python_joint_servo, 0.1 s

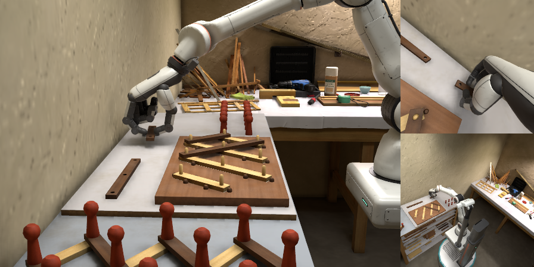R joints 2 21 92 0 35 -22, 749 15 36, 0 0 -100, 100 9 0, 5, tips 25 46 155, 25 83 157, 9 61 96, -14 58 86, -30 57 78. Torso joints 401. Base. Camera 543 1243 363, 5 -97 -25, -100 -5 -1
arm.servo_j([0.034, 0.375, 1.608, -0.003, 0.606, -0.380])
arm.gripper.move(0.005)
arm.move_thumb(0.025, 0.046, 0.155)
arm.move_index(0.025, 0.083, 0.157)
arm.move_middle(0.009, 0.061, 0.096)
arm.move_ring(-0.014, 0.058, 0.086)
arm.move_little(-0.030, 0.057, 0.078)
torso.move(0.401)
base.move(0.000, 0.000, 0.000)

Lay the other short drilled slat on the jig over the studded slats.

arm.servo_j([-0.060, 0.297, 1.676, -0.255, 0.612, -0.012])
arm.gripper.move(0.000)
arm.move_thumb(0.026, 0.058, 0.149)
arm.move_index(0.028, 0.072, 0.152)
arm.move_middle(0.009, 0.061, 0.093)
arm.move_ring(-0.014, 0.059, 0.082)
arm.move_little(-0.030, 0.058, 0.075)
